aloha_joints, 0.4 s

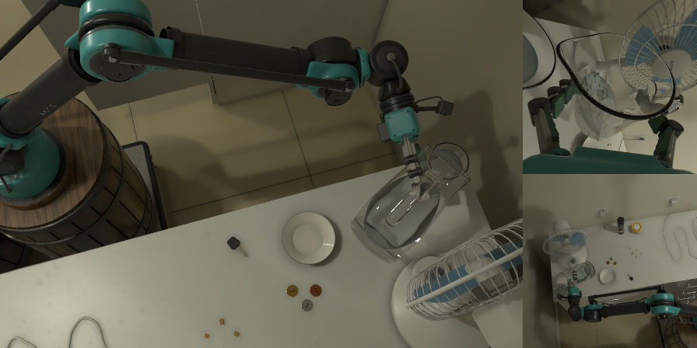R joints 9 49 117 -75 80 23, 996 -405 142, 2 -97 -25, -43 -23 87, 103. Camera 644 -606 1106, 7 32 -95, 96 -27 -2
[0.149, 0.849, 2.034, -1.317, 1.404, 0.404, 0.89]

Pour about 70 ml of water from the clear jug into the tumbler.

[0.140, 0.881, 2.040, -1.386, 1.438, 0.298, 0.65]
